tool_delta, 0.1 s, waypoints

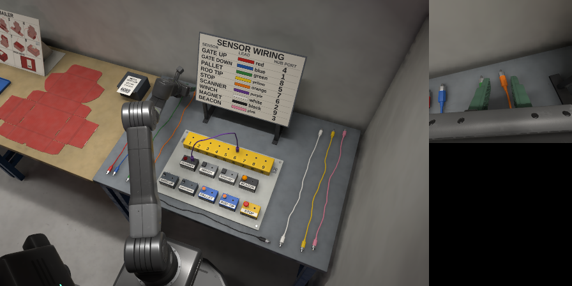R -198 1222 1120, 40 68 61, 84 0 -55, 33. Base. Camera 2116, -5 84 54, 100 6 0

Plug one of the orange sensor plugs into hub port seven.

R501504528501501500500 B500500500
